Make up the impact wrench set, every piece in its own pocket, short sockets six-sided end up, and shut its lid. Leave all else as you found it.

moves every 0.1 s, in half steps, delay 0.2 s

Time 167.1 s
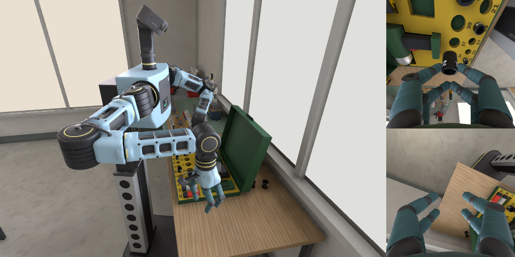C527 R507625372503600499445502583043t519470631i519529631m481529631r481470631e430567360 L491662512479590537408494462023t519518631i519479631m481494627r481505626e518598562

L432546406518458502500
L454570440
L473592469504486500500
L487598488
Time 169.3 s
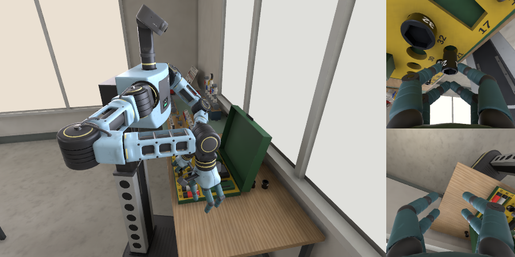C527 R507625372503600499445502583043t519470631i519529631m481529631r481470631e430567360 L477685492466585540424500435023t519518631i519479631m481494627r481505626e509613541

L502508496503500506500
L502510496504500504500
L500510498
L500512500
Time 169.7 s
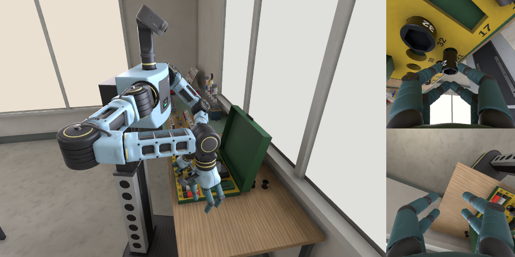C527 R507625372503600499445502583043t519470631i519529631m481529631r481470631e430567360 L477686491463583542424499435023t519518631i519479631m481494627r481505626e508613539

L498512502
L498512502
L498512502
L500512502
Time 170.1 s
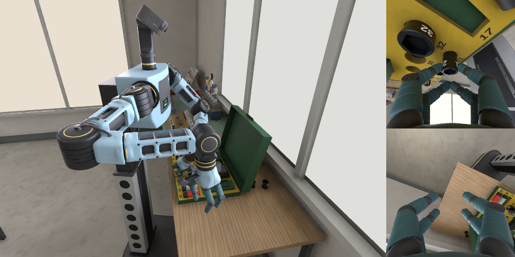C527 R507625372503600499445502583043t519470631i519529631m481529631r481470631e430567360 L477688491463583542424499435023t519518631i519479631m481494627r481505626e508614538

L500512502
L500512502
L498512502
L498510504
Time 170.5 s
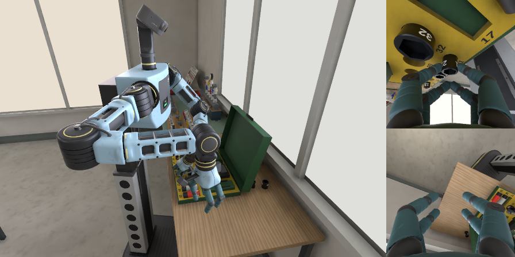C527 R507625372503600499445502583043t519470631i519529631m481529631r481470631e430567360 L477690491463583542424499435023t519518631i519479631m481494627r481505626e507614537

hold
hold
hold
L500500502
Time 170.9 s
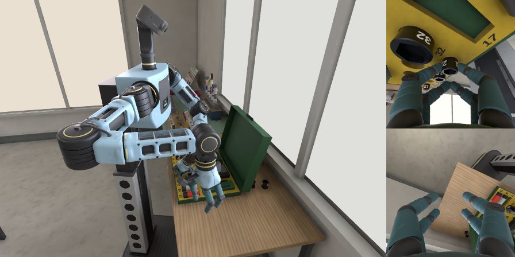C527 R507625372503600499445502583043t519470631i519529631m481529631r481470631e430567360 L477691491463583542424499435023t519518631i519479631m481494627r481505626e507615537

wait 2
Lt500492498i501513496m500504498r500496498
Lt500499500i500499500m500501500r500501500
Lt500502500i500498500m500498500r500502500
Lt500504499i500496500m500496500r500504500
Lt500506500i500494500m500489502r500511502
L498500502t500506500i500495500m500487503r500514503
